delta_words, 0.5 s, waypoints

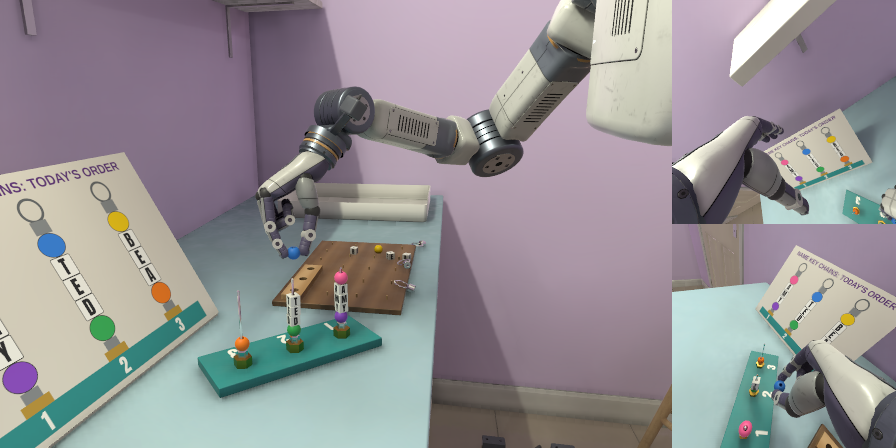R -66 217 688, 10 94 -33, -96 0 -28, 6, tips 15 30 124, 16 58 125, 7 45 63, -10 43 56, -22 42 51. L -215 -132 642, 0 100 0, 98 0 -21, 96, tips 15 12 123, 21 -106 124, 4 -106 125, -13 -107 122, -28 -104 102. Camera 364, 0 26 97, 100 2 0

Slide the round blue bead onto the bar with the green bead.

R right 4 down 1 near 43 ccw 2 close 6t501511496i502489497m500500500r500500500l500500500 L right 0
